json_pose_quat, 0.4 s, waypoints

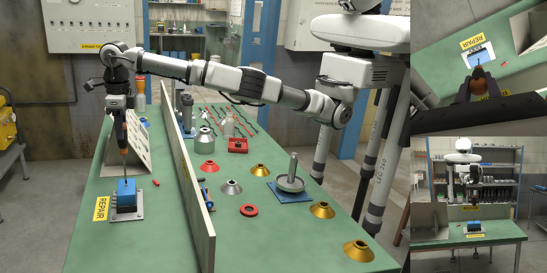R 917 -61 256, -1 0 -100, -27 -96 1, 31. Base. Camera 952 825 608, -29 -88 -38, -95 30 3
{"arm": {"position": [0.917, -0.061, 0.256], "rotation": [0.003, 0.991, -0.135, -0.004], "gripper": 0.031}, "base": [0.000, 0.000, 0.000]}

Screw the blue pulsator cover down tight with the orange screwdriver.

{"arm": {"position": [0.916, -0.060, 0.256], "rotation": [0.000, 0.937, 0.348, -0.002], "gripper": 0.021}}
